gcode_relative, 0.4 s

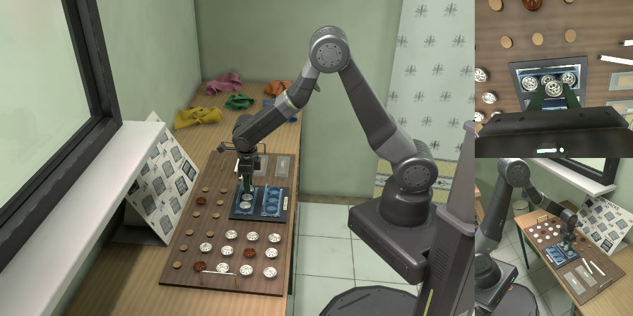R 397 374 77, 0 0 -100, 82 -57 0, 37. Base. Camera -664 884 938, 77 -35 -53, -44 -90 -5

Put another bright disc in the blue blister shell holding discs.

G91 G1 X26.1 Y-14.8 Z-19.9 A0.0 B0.0 C0.0 S34.7
